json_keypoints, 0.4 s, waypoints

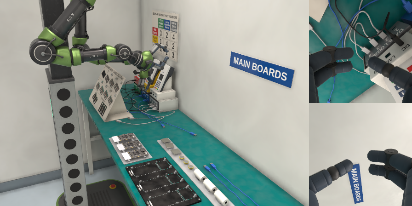R 388 -231 1263, 98 -4 20, -20 1 98, 21, tips 0 -20 129, 12 18 131, -12 19 131. L 415 139 948, 2 -3 -100, 83 56 0, 21, tips 0 20 129, 12 -18 131, -12 -18 131. Base. Camera -221 -1462 1557, 37 85 -38, 92 -40 0
{"right": {"points": [270.2, -226.6, 1239.8, 391.8, -231.2, 1243.2, 383.8, -230.9, 1283.3], "thumb": [0.0, -19.5, 129.2], "index": [11.5, 18.1, 131.0], "middle": [-11.5, 18.7, 130.9]}, "left": {"points": [411.6, 142.9, 1067.5, 431.5, 150.7, 947.7, 397.6, 127.7, 947.6], "thumb": [0.0, 19.7, 129.5], "index": [11.5, -18.1, 130.6], "middle": [-11.5, -18.5, 130.7]}, "base": [0.0, 0.0, 0.000]}

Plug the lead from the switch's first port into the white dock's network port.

{"right": {"points": [270.3, -227.0, 1239.5, 391.9, -231.5, 1243.1, 383.9, -231.2, 1283.2], "thumb": [0.0, -20.2, 129.0], "middle": [-11.5, 19.0, 130.9]}, "left": {"points": [415.4, -27.9, 1031.0, 436.3, -25.7, 911.1, 396.2, -34.7, 911.0], "thumb": [0.0, 19.3, 129.3], "index": [11.5, -18.2, 130.6], "middle": [-11.5, -18.6, 130.7]}, "base": [-0.1, -0.1, 0.000]}
